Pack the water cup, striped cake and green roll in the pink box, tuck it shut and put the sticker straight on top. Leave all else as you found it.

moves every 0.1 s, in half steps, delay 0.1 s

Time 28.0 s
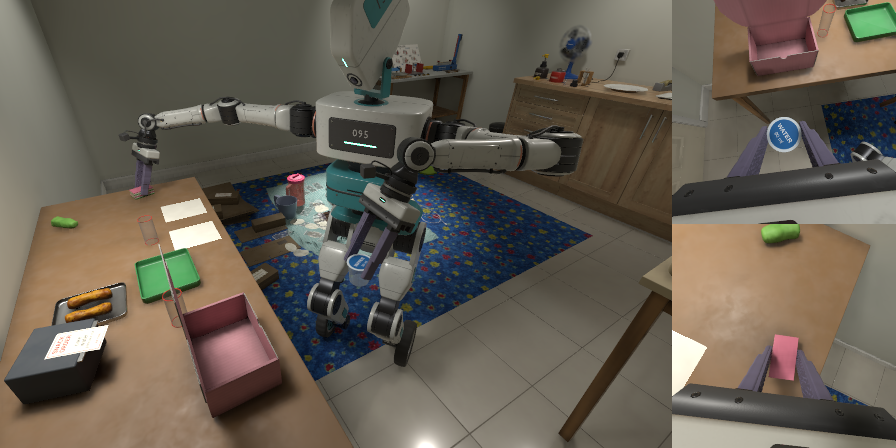C532 R314652548475593472426500567041e405581575 L512619394459588477450500587057e614562419

R500500500500500500497
L495500505
L488498512
R500500500500500500497 L485498515
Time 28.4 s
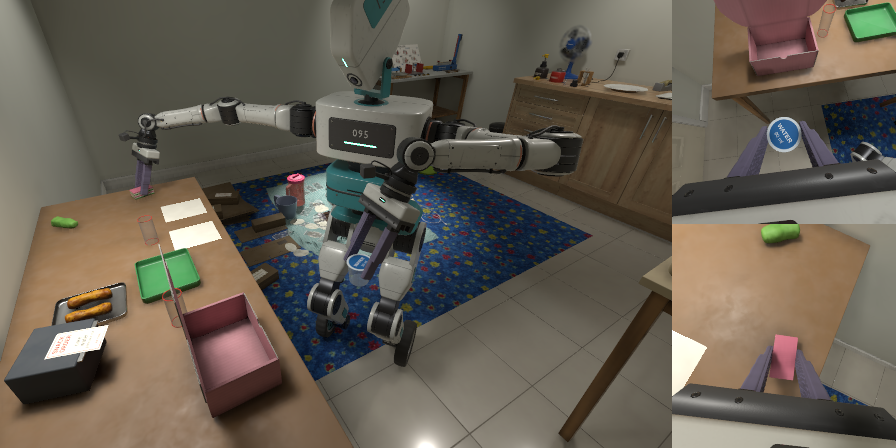C532 R314652548475593472426500567039e405581575 L511619395459588477450500587057e613562418

L485498513
L487498514
L487498514
R500500500500500500497 L485498513
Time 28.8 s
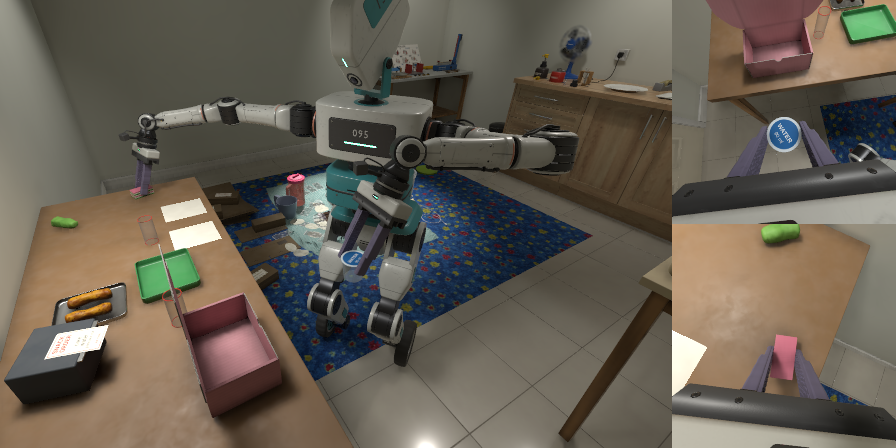C532 R314652548475593472426500567037e405581575 L509619398460588477450500587057e611561418

R500500500500500500496 L485498513
R500500500500500500508 L485498513
R500496500 L486498511
R500468498500500500508 L488500512
